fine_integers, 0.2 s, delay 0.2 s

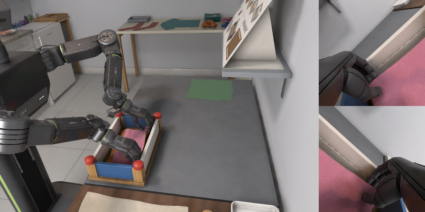R 571 -82 56, 28 0 -96, 96 2 28, 17, tips 13 24 105, 17 55 105, 4 54 105, -10 55 102, -23 56 91. L 562 99 58, 21 1 -98, -98 -2 -21, 18, tips 13 -24 105, 18 -54 105, 3 -55 105, -11 -55 102, -23 -56 91. Base. Camera 871 -741 713, -23 82 -52, 97 23 -7
57147,-8198,5636,20531,20909,2934,1750,1265,2406,10453,1748,5462,10505,358,5369,10499,-1016,5494,10167,-2332,5643,9145,56248,9859,5813,-21308,20892,-2156,1756,1255,-2430,10459,1794,-5435,10533,343,-5457,10496,-1066,-5478,10238,-2309,-5642,9141,0,0,0

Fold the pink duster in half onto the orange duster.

56823,-8140,7715,20609,21146,2741,1924,1266,2387,10437,1747,5502,10505,358,5650,10532,-1014,5530,10166,-2328,5682,9145,56014,9788,7840,-21307,20890,-2152,1835,1261,-2451,10482,1780,-5412,10541,339,-5436,10502,-1064,-5515,10237,-2305,-5681,9141,-1,5,0
